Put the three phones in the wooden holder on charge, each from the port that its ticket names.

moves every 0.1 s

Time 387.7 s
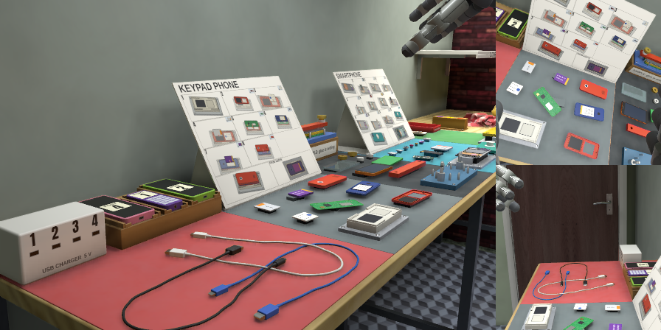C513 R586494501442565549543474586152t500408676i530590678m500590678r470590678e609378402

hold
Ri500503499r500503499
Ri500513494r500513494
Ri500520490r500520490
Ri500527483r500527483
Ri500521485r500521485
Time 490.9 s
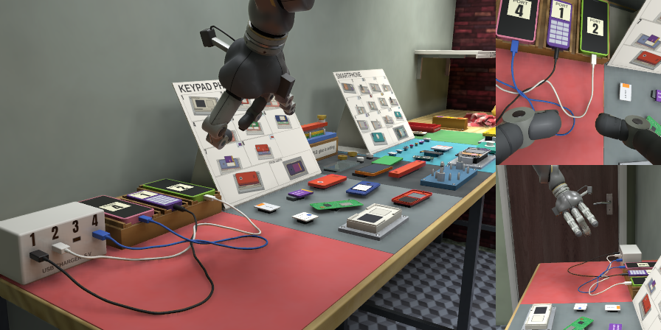C513 R498536461475582551558470576031t500472658i530624657m500526660r470625657e584415454

R508494494
R504498497
hold
hold
hold
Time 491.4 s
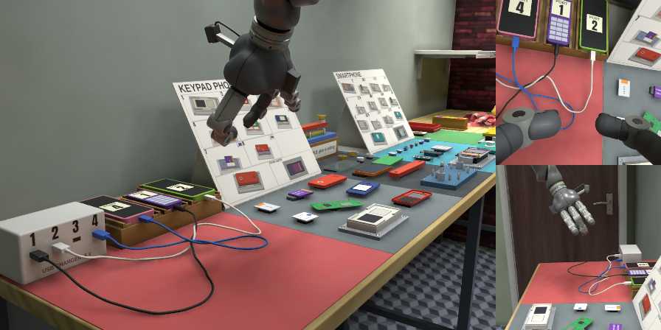C513 R499535459476583551558470576031t500472658i530624657m500526660r470625657e585413452

hold
hold
hold
hold
hold
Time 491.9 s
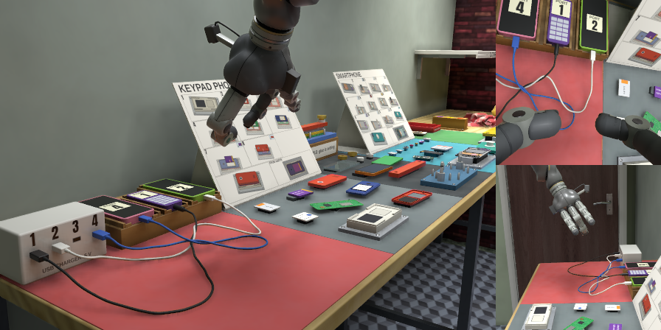C513 R499535459476583551558470576031t500472658i530624657m500526660r470625657e585413452

hold
hold
hold
hold
hold
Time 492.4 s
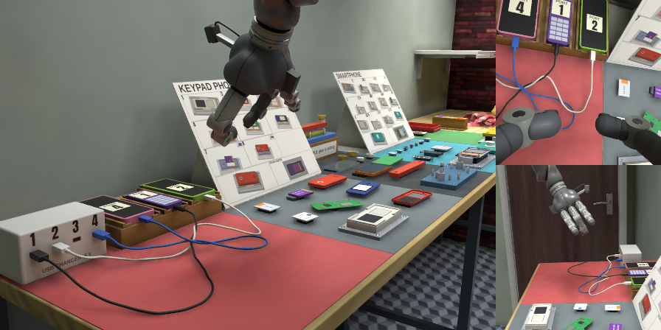C513 R499535459476583551558470576031t500472658i530624657m500526660r470625657e585413452

done
